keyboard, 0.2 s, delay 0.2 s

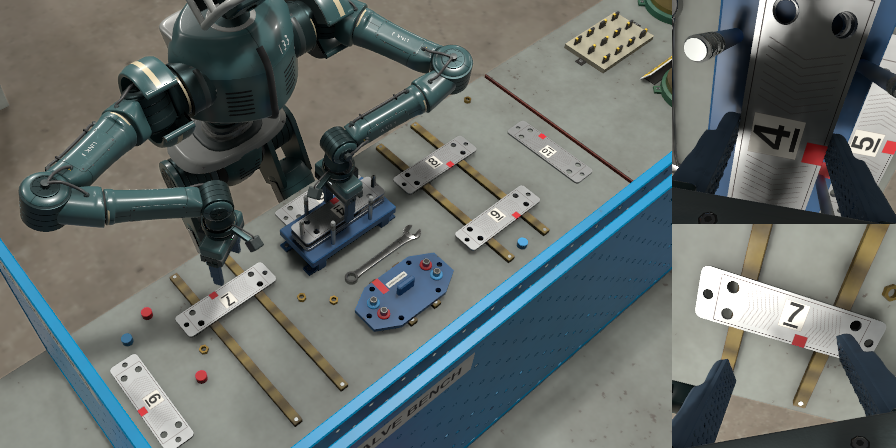R -231 1402 966, -1 100 0, -33 0 -94, 76. L 1 1455 1158, 0 100 1, -64 -1 77, 63. Base. Camera 2364, 0 80 61, 100 0 0

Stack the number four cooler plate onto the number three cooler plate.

L> x10
